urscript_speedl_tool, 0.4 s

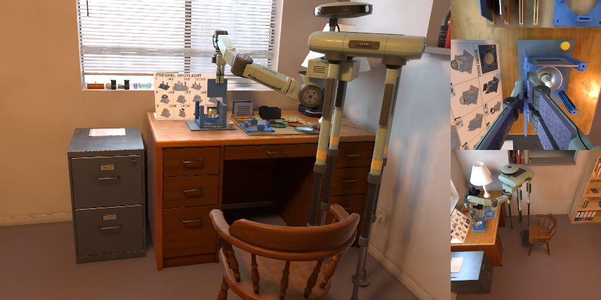R -20 319 2312, 1 100 0, 25 0 -97, 2. Base. Camera 576, 1 31 95, 100 -5 0

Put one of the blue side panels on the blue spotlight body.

speedl(in_tool([-0.115, 0.010, 0.015, -0.02, 0.01, -0.02]), a=5)
rq_move(255)
set_base([0.000, 0.000, 0.000])
